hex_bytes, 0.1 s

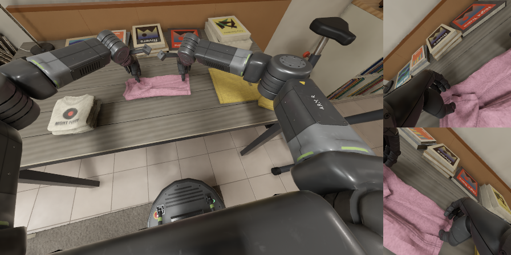R -32 459 550, 0 100 0, -21 0 98, 35, tips 15 22 124, 21 72 125, 4 72 125, -13 72 121, -28 75 109. L -250 451 523, 1 100 -4, 21 -4 -98, 36, tips 15 -21 124, 21 -72 125, 4 -72 125, -13 -72 122, -27 -74 109. Base. Head -12 52. Camera 1248, 3 88 47, 100 -4 0

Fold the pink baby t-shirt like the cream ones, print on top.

7FE7F57A0800800800A0C8008008008008008008008008008008008008008008008018027AD820801800A1A800800800800800800800800800800800800800800800800800800800800
